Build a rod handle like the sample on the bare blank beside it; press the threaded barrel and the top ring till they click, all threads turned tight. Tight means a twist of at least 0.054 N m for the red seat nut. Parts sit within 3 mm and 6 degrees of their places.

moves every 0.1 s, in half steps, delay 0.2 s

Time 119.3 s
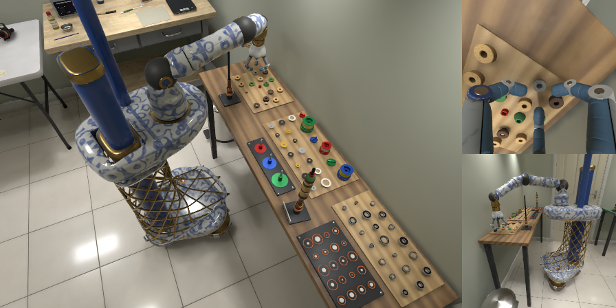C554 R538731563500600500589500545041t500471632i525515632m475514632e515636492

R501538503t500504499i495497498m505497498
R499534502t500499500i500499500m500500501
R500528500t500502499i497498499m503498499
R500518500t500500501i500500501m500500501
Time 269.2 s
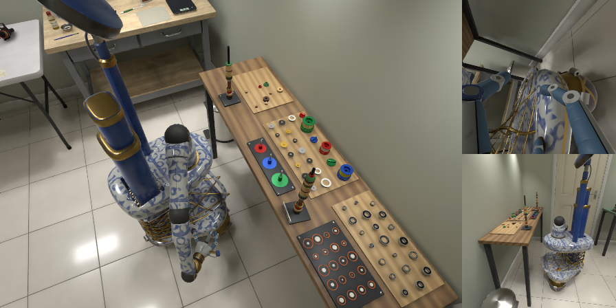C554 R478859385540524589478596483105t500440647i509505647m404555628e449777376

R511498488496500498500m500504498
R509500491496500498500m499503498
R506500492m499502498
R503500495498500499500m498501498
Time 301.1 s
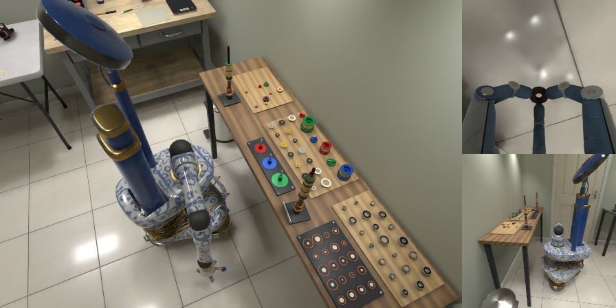C554 R470916348500600500444500417025t500479632i517510632m482511632e470774369

R500464500e500464500
R500464500e500464500
R500464500e500464500
R500464500e500464500
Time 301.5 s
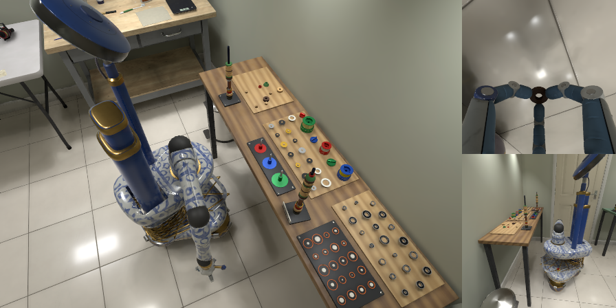C554 R470907348500600500444500417025t500479632i517510632m482511632e470766369

R500466500e502466501
R500466500e502466501
R500468500e499466502
R500458500e500458500
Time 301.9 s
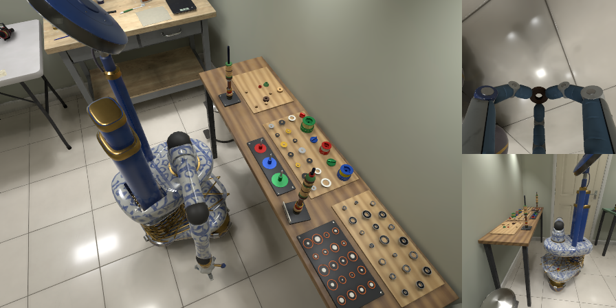C554 R470899348500600500444500417025t500479632i517510632m482511632e470758369

R500460500e500460500
R500462500e500464500
R500460500e500460500
R500460500e500460500
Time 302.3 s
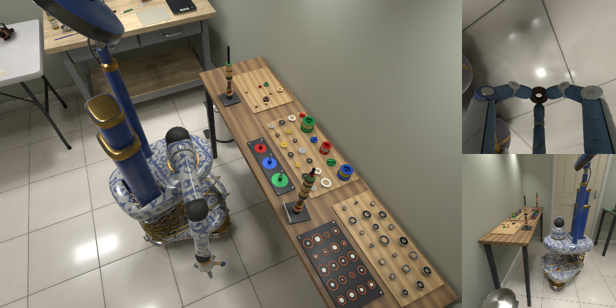C554 R470891348500600500444500417025t500479632i517510632m482511632e470750369

R500462500e500462500
R500464500e500464500
R500464500e500464500
R500466500e500466500
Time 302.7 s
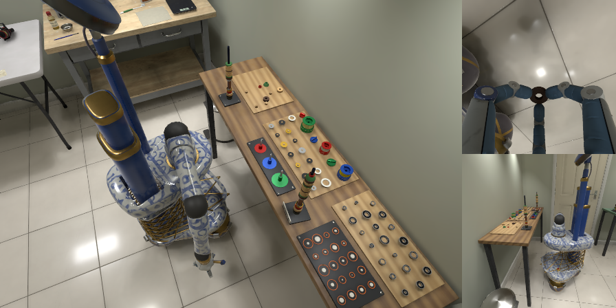C554 R470883348500600500444500417025t500479632i517510632m482511632e470742369

R500468500e500468500
R500470500e500470500
R500470500e500470500
R500470500e500472500
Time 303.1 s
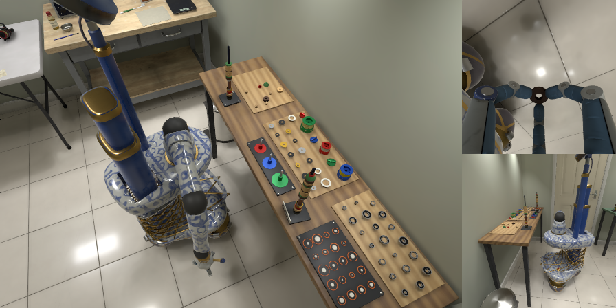C554 R470877348500600500444500417025t500479632i517510632m482511632e470735369

R500470500e499468502
R500464500e499466502
R500466500e501466503
R500474500e501474503
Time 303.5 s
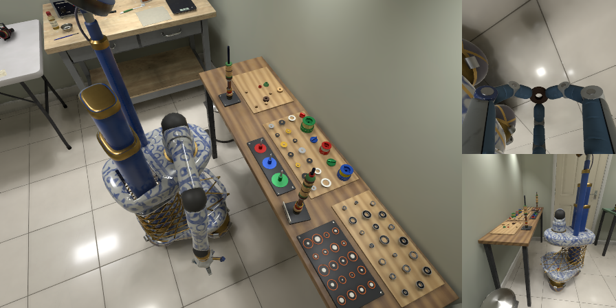C554 R470870348500600500444500417025t500479632i517510632m482511632e470728369

R500484500e499482502
Re502492501
hold
hold
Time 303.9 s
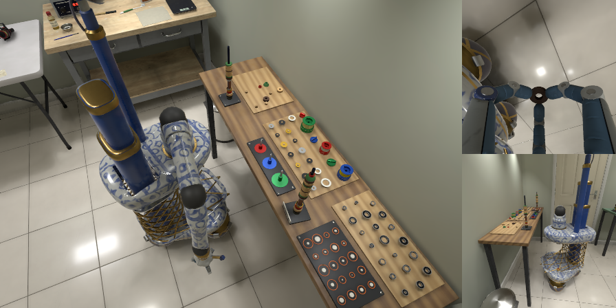C554 R470864348500600500444500417025t500479632i517510632m482511632e470723370

hold
R500498500
R500494500
R500488500e498488499
R500478500e498478499
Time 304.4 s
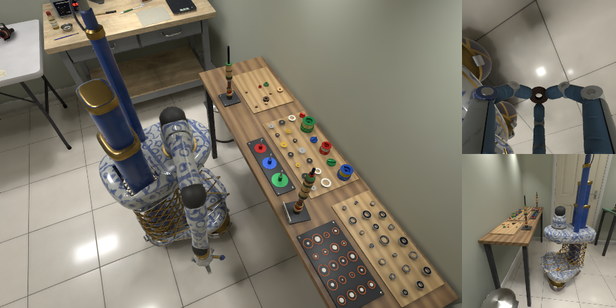C554 R470864348500600500444500417025t500479632i517510632m482511632e470723370

R500470500e500470500
R500460500e500460500
R500452500e500452500
R500444500e501444498
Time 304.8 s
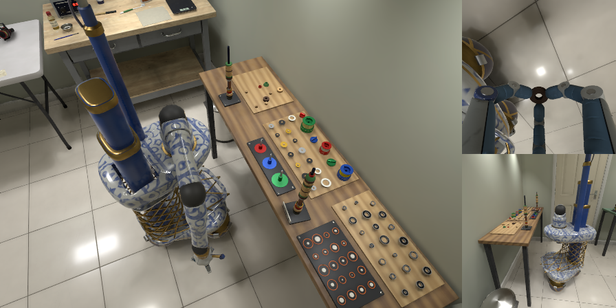C554 R470860348500600500444500417025t500479632i517510632m482511632e470718369

R500454500e498452499
R500460500t500503497m502498499e500460500
R500462500e502464501
R499460502e502460501
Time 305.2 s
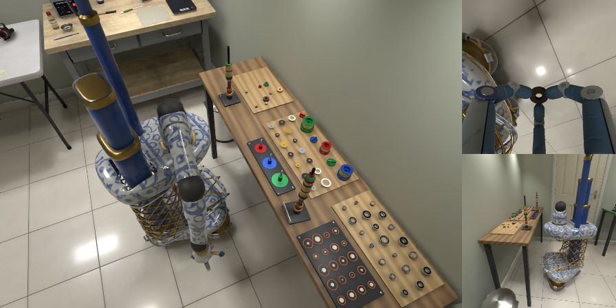C554 R470849348500600500444500417025t500479632i517510632m482511632e470708369

R500458500e500458500
R500458500e500458500
R500458500e500458500
R500458500e500458500
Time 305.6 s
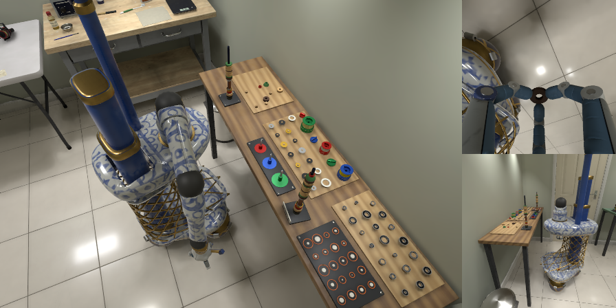C554 R470841348500600500444500417025t500480631i517510632m482511632e470700369

R502460501e500460500
R500462500e500462500
R500462500e500462500
R500462500e500462500
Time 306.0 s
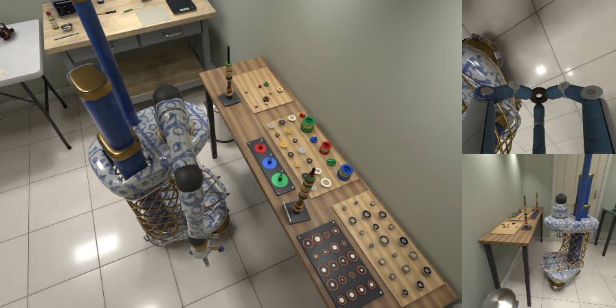C554 R470832348500600500444500417025t500480631i517510632m482511632e470691369

R500464500e500464500
R500468500e500468500
R500468500e500468500
R500466500e500466500
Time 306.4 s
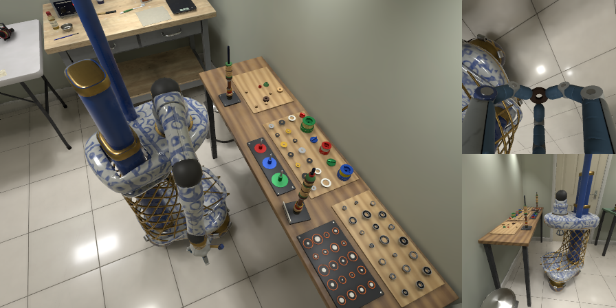C554 R470824348500600500444500417025t500480631i517510632m482511632e470683369

R500466500t500502500m503497498e500468500
R500466500e500468500
R500466500e500466500
R500466500e500466500
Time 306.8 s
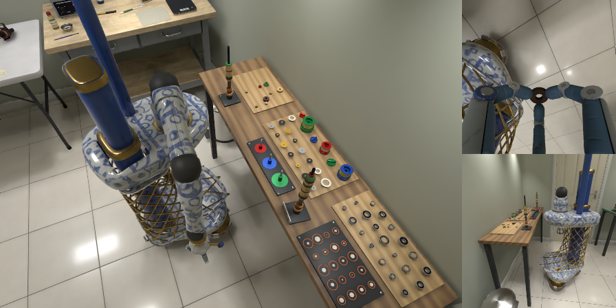C554 R470817348500600500444500417025t500480631i517510632m482511632e470676369

R500466500e500466500
R500468500e499466502
R500472500e501472503
R500478500e501478503
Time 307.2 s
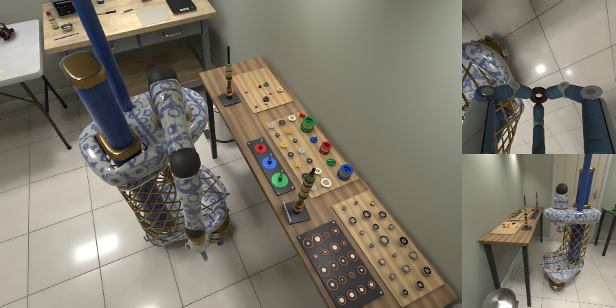C554 R470810348500600500444500417025t500480632i517510632m481510632e470669369

R499488502t500503498m504499498e497486501
hold
hold
R501496498
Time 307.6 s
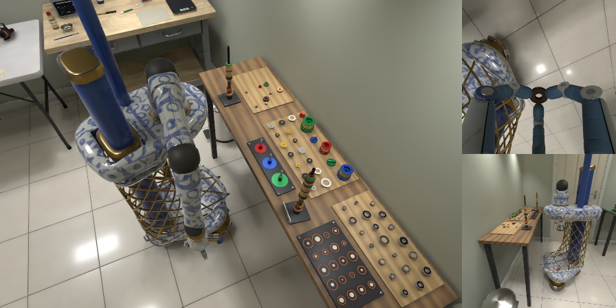C554 R470806348500600500444500417025t500480632i517510632m481510632e470665370

R503482499499500502500
R504466497
R503452495
R504440493
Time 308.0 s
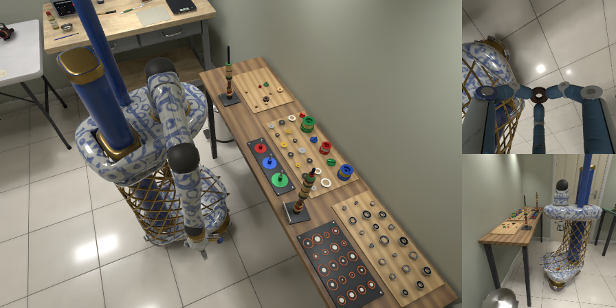C554 R470804348500600500444500417025t500480632i517510632m482511632e470663369

R504424493
R504412493
R505400491
R506392489500498500500
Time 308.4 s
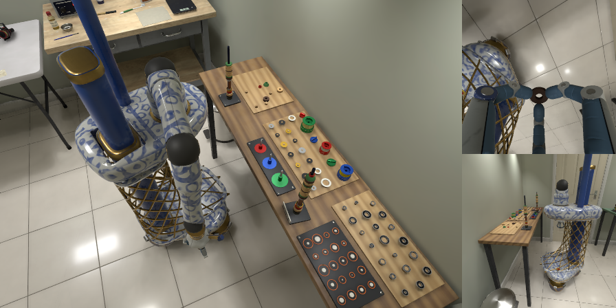C554 R471792347499600499444499417025t500480631i517510632m482511632e471651369

R506388489
R503386490
R503386490
R505386491502498501500
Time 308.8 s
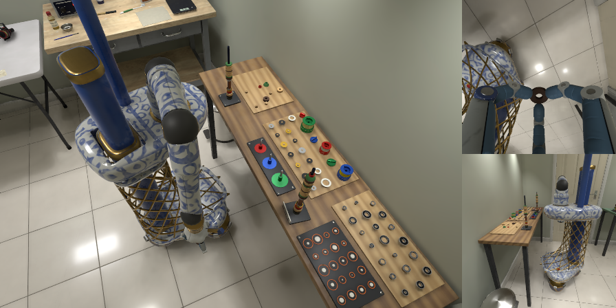C554 R472770345500600499445499417025t500480631i517510632m482511632e472630372

R506386492
R506386492502496501500
R508386493
R510386494502496501500
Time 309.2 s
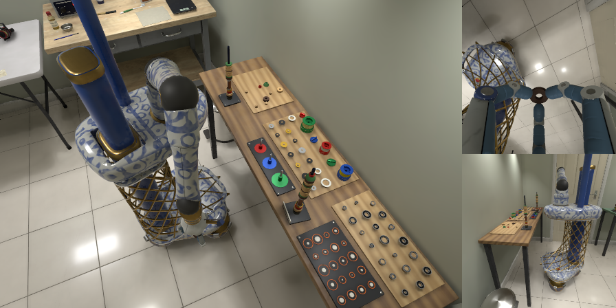C554 R473749343500600499445499416025t500480631i517510632m482511632e474610380

R512384495502496501500e493432557
R513386496502496501500
R514386498502494501500
R518386500502492501500
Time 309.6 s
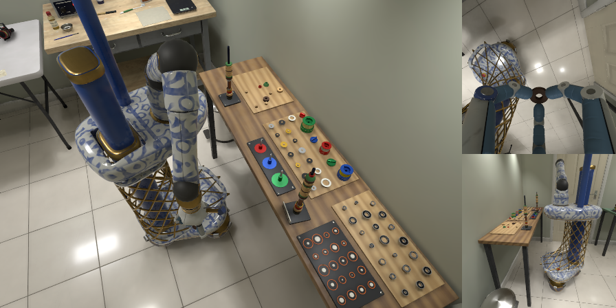C554 R475721342500600499448499415025t500480631i517510632m482511632e473594392

R521386502500492500500t500502499m505499497
R522388505500492500500
R527388509502490501500
R531390514502488501500
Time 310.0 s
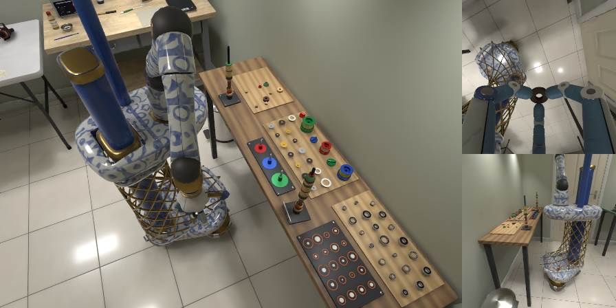C554 R478697342500600499452499412025t500480631i518510632m482511632e471583405

R537394519502486501500i496499498m504498498
R541396526502486501500
R546400533502484501500
R551406540502480501500i495499498
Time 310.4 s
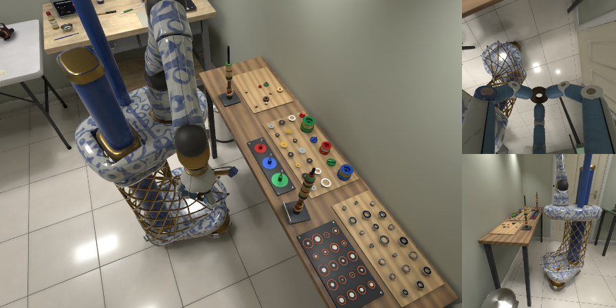C554 R484674345500600499459499409025t500480631i518510632m482511632e467575417

R555414549502478501500
R559422560502478501500t500501500
R561432568500476500500
R562440575500474500500
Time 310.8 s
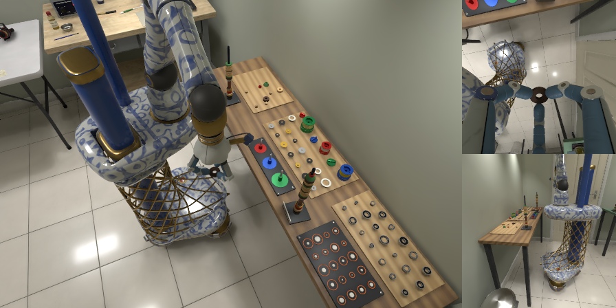C554 R493657352500600499470499405025t500480631i518510632m482511632e464571426

R561450582502472501500t500502499
R558458587503472499500
R558466591503472499500
R554472596502472501500
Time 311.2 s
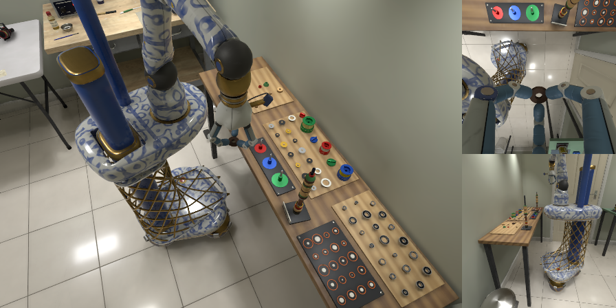C554 R508641369499600499491499400025t500480632i517510632m482511632e460568435

R552480599502470501500
R548484602503470499500
R543488604503472499500
R539492606503472499500
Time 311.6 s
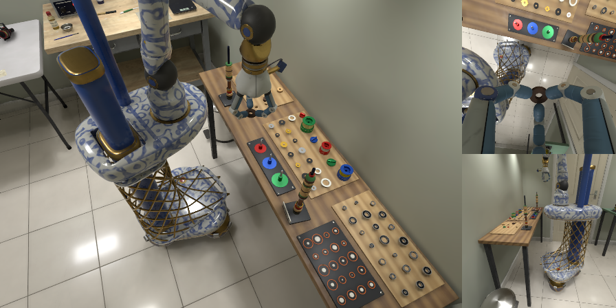C554 R518636387499600499509499400025t500480632i517510632m482511632e457567441

R536498609502472501500m504499498
R531500609500472500500
R526500611501472498500
R520502612503472499500
